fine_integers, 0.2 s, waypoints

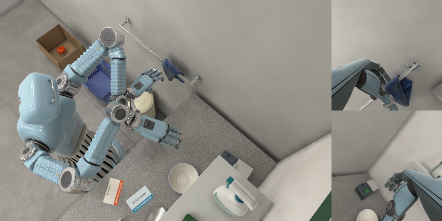R 580 40 1313, 0 0 -100, 100 0 0, 108, tips 16 23 126, 25 155 127, 7 155 127, -11 156 122, -28 156 103. L 446 344 1127, 19 33 -93, -45 -81 -38, 72, tips 16 -45 128, 25 -133 128, 7 -133 127, -11 -134 123, -28 -138 107. Camera 698 -274 2375, -12 37 -92, 96 27 -2
58005,4003,131283,-22206,-22216,25,10800,1608,2282,12634,2492,15526,12730,655,15508,12731,-1140,15581,12247,-2804,15589,10297,44574,34442,112672,-26738,6919,-1394,7166,1618,-4488,12766,2519,-13283,12768,678,-13325,12746,-1135,-13435,12296,-2756,-13756,10709

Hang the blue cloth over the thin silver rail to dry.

57993,4015,131272,-22198,-22221,11,10800,1608,2282,12634,2492,15526,12730,655,15507,12731,-1141,15580,12247,-2805,15589,10297,44796,31761,114039,-26767,6917,-1343,9029,1618,-3288,12766,2520,-14683,12768,678,-14725,12746,-1135,-14735,12196,-2756,-15056,10609
